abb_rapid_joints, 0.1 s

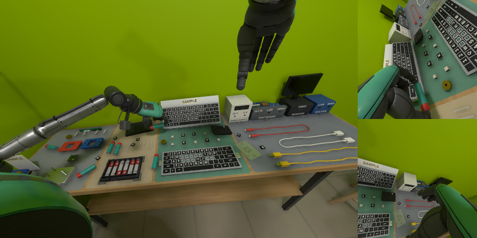R joints 127 15 -80 92 -100 98 -105, 495 51 338, 0 0 -100, 100 0 0, 96, tips 15 -12 123, 21 106 124, 4 106 125, -13 107 122, -28 104 102. L joints 3 78 11 117 81 -57 -31, 501 356 89, 24 22 -94, -66 75 1, 41, tips 15 -8 125, 15 -83 126, 6 -45 62, -10 -42 56, -22 -42 51. Torso joints 189. Base. Camera 167 42 448, 68 41 -60, 45 -89 -9
T_ROB_R: MoveAbsJ [127.5,15.5,-79.8,92.0,-100.2,97.6,-105.1], vmax, fine, tool0;
T_ROB_R: g_MoveTo 96.0;
T_ROB_R: Set_thumb [15.0,-12.0,123.1];
T_ROB_R: Set_index [21.1,105.6,124.2];
T_ROB_R: Set_middle [4.0,106.3,125.3];
T_ROB_R: Set_ring [-12.5,106.7,121.6];
T_ROB_R: Set_little [-28.1,104.4,102.2];
T_ROB_L: MoveAbsJ [3.1,77.7,10.6,116.9,80.6,-56.9,-31.1], vmax, fine, tool0;
T_ROB_L: g_MoveTo 40.5;
T_ROB_L: Set_thumb [15.4,-8.4,124.7];
T_ROB_L: Set_index [15.2,-83.2,125.7];
T_ROB_L: Set_middle [6.2,-44.7,62.3];
T_ROB_L: Set_ring [-10.4,-42.0,55.9];
T_ROB_L: Set_little [-22.0,-41.8,50.7];
Set_torso [188.7];
Set_base [0.0,0.0,0.0];

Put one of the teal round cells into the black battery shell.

T_ROB_L: MoveAbsJ [6.6,80.9,6.8,118.9,75.9,-56.8,-16.1], vmax, fine, tool0;
T_ROB_L: g_MoveTo 25.7;
T_ROB_L: Set_thumb [16.1,-23.1,123.8];
T_ROB_L: Set_index [16.1,-68.9,124.7];
T_ROB_L: Set_middle [6.2,-44.8,62.3];
T_ROB_L: Set_ring [-10.6,-42.3,55.8];
T_ROB_L: Set_little [-21.3,-41.0,51.3];
